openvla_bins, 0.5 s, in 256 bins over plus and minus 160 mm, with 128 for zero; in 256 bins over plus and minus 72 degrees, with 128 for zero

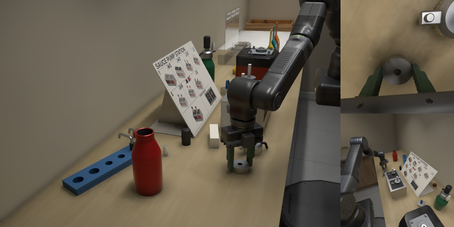R 207 148 939, 4 92 40, 96 -15 25, 51. Base. Camera 540, -4 -92 -40

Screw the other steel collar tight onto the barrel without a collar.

128 101 121 128 128 128 95 128 128 128
